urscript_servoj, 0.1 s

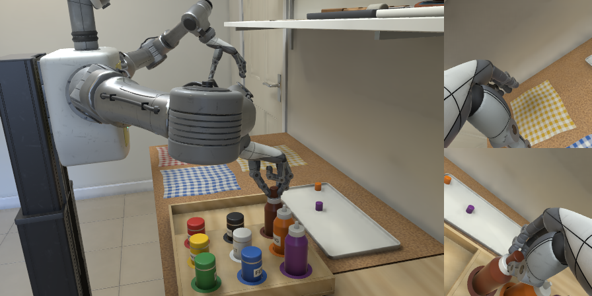R joints 50 84 -56 144 -142 78 -97, 462 -281 163, 15 -5 -99, 99 -7 15, 11, tips 17 40 133, 26 66 135, 7 66 135, -12 47 60. L joints 55 79 -19 120 -103 95 -131, 513 291 373, 0 0 -100, -100 0 0, 104, tips 9 10 133, 25 -112 135, 7 -113 135, -11 -113 131. Torso joints 732. Base. Camera 135 -1095 568, 23 92 -32, 97 -26 -4
servoj([0.8806, 1.4575, -0.9696, 2.5129, -2.4768, 1.3560, -1.6885]) # right
rq_move(229) # right
set_thumb([0.017, 0.040, 0.133]) # right
set_index([0.026, 0.066, 0.135]) # right
set_middle([0.007, 0.066, 0.135]) # right
set_ring([-0.012, 0.047, 0.060]) # right
servoj([0.9647, 1.3734, -0.3352, 2.1015, -1.7964, 1.6577, -2.2875]) # left
rq_move(0) # left
set_thumb([0.009, 0.010, 0.133]) # left
set_index([0.025, -0.112, 0.135]) # left
set_middle([0.007, -0.113, 0.135]) # left
set_ring([-0.011, -0.113, 0.131]) # left
set_torso([0.732])
set_base([0.000, 0.000, 0.0000])

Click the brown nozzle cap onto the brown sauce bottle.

servoj([0.8784, 1.4553, -0.9713, 2.5127, -2.4816, 1.3572, -1.6876]) # right
rq_move(255) # right
set_thumb([0.017, 0.049, 0.130]) # right
set_index([0.025, 0.061, 0.133]) # right
set_middle([0.007, 0.061, 0.133]) # right
set_ring([-0.011, 0.046, 0.060]) # right
set_base([0.000, 0.000, 0.0001])
